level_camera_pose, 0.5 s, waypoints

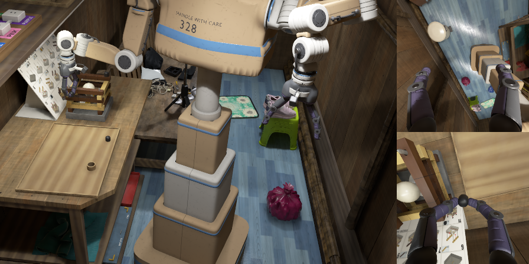R -475 940 1575, 0 100 -1, -32 -1 -95, 14, tips 0 -15 145, 0 16 145. L 308 646 971, 0 100 0, -92 0 39, 126, tips 0 75 146, 0 -74 147. Base. Camera 1113, 4 57 82, 100 -7 0
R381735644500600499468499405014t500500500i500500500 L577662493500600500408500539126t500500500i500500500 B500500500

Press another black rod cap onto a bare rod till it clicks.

R371729662500600500468500405000t500523489i500466481 L577661493 B499500500
